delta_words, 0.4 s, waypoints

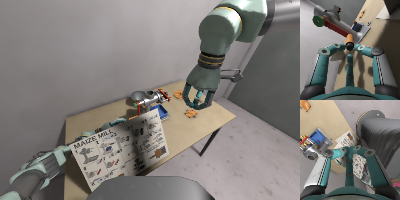R 157 271 290, 0 100 0, -57 0 -82, 0, tips 0 -9 144, 6 2 143, -6 1 144. L -178 621 490, 87 0 49, 42 50 -76, 26, tips 0 21 146, 18 -11 147, -18 -11 146. Base. Camera 1469, 0 65 76, 100 0 0

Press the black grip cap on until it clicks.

R right 0 tipaway 0 open 2t500498501i502501502m498501501 L right 0 close 9t500496500i495503499m504502500 B500500500
